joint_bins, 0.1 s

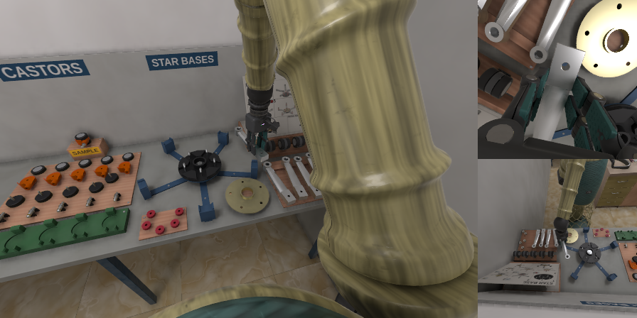R joints 147 -7 -20 114 25 -39 -41, 661 -349 146, -1 -1 -100, -13 99 -1, 35. Torso joints 577. Base. Head -24 42. Camera 127 -35 625, 68 -30 -66, -40 -91 0

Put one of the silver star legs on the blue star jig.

126 124 132 122 128 123 130 45 127 128 128 128 128 128
